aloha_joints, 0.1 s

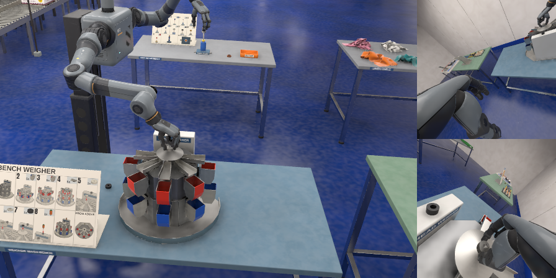R joints 6 74 -3 80 85 -54 -19, 549 -595 1039, 0 0 -100, 99 15 0, 10, tips 16 28 123, 25 64 125, 6 45 64, -14 43 56. L joints 22 72 16 131 90 -94 17, 470 280 1313, 1 1 -100, -86 51 0, 69, tips 17 -4 124, 27 -89 125, 6 -89 125, -13 -40 67. Torso joints 791. Base. Camera 924 -1870 1865, -15 85 -51, 98 20 5
[0.384, 1.265, 0.287, 2.278, 1.573, -1.637, 0.295, 0.72, 0.017, -0.004, 0.124, 0.027, -0.089, 0.125, 0.006, -0.089, 0.125, -0.013, -0.040, 0.067, 0.108, 1.283, -0.059, 1.399, 1.476, -0.950, -0.326, 0.10, 0.016, 0.028, 0.123, 0.025, 0.064, 0.125, 0.006, 0.045, 0.064, -0.014, 0.043, 0.056, 0.791, 0.000, 0.000, 0.000]

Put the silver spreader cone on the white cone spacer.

[0.383, 1.265, 0.288, 2.278, 1.573, -1.637, 0.295, 0.72, 0.017, -0.004, 0.124, 0.028, -0.089, 0.125, 0.006, -0.089, 0.125, -0.013, -0.040, 0.067, 0.105, 1.281, -0.058, 1.401, 1.474, -0.946, -0.326, 0.00, 0.020, 0.043, 0.120, 0.024, 0.050, 0.120, 0.006, 0.045, 0.064, -0.013, 0.043, 0.056, 0.791, 0.000, 0.000, 0.000]
